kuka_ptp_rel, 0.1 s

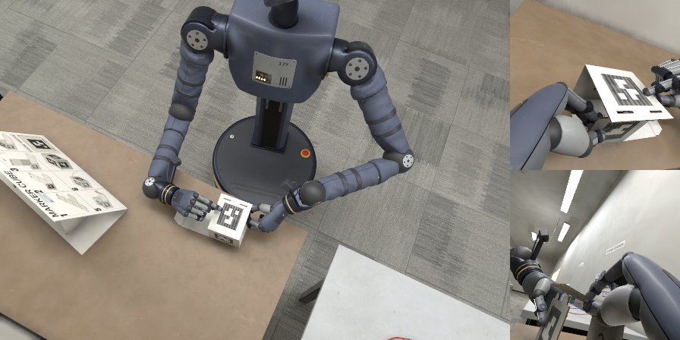R joints 15 13 -4 86 119 -70 -71, 512 -68 116, 9 95 -31, 27 28 92, 0, tips 17 39 124, 19 52 125, 6 45 63, -11 43 56, -22 42 51. L joints 34 42 -54 113 54 -38 73, 488 13 62, -15 -83 -54, -99 9 14, 0, tips 15 -40 124, 24 -49 125, 7 -51 125, -10 -43 55, -22 -42 50. Torso joints 648. Base. Camera 831 82 1196, -40 -6 -91, -24 97 4

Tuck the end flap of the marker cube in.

R: PTP_REL {A1 -0.03, A2 -0.04, A3 0.02, A4 -0.15, A5 0.01, A6 -0.10, A7 -0.16}
L: PTP_REL {A1 -0.65, A2 0.02, A3 0.23, A4 0.54, A5 -1.54, A6 0.41, A7 0.16}
